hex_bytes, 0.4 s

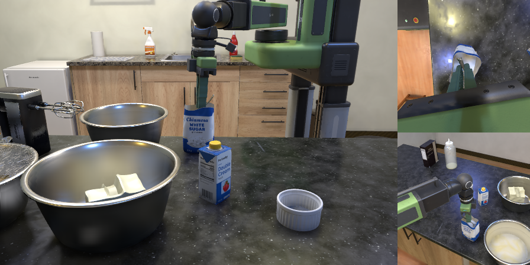R 5 247 965, -5 100 -2, 28 0 -96, 6. Camera 396, 0 33 94, 100 1 0

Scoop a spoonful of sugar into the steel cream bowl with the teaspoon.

8398077EB7F975980FFF3
